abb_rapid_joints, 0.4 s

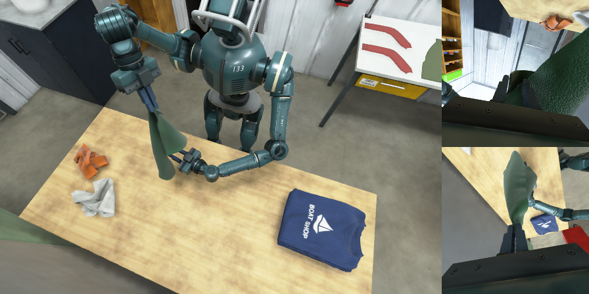R joints 142 19 -105 62 -46 95 151, 482 -79 1446, 23 26 -94, -95 29 -15, 4. L joints 49 17 -64 77 140 -49 -90, 451 -125 1070, -17 -99 1, 99 -17 0, 28. Torso joints 494. Base. Camera 772 259 1936, -43 -19 -88, -36 93 -3
T_ROB_R: MoveAbsJ [142.0,19.4,-105.4,61.9,-46.0,94.9,151.3], vmax, fine, tool0;
T_ROB_R: g_MoveTo 4.2;
T_ROB_L: MoveAbsJ [49.3,17.0,-64.5,76.9,140.2,-49.0,-89.8], vmax, fine, tool0;
T_ROB_L: g_MoveTo 28.0;
Set_torso [493.5];
Set_base [0.0,0.0,0.0];

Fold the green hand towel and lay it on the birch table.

T_ROB_R: MoveAbsJ [142.0,19.4,-105.4,61.9,-46.0,94.9,151.4], vmax, fine, tool0;
T_ROB_R: g_MoveTo 0.0;
T_ROB_L: MoveAbsJ [49.3,17.1,-64.5,76.9,140.2,-48.9,-89.6], vmax, fine, tool0;
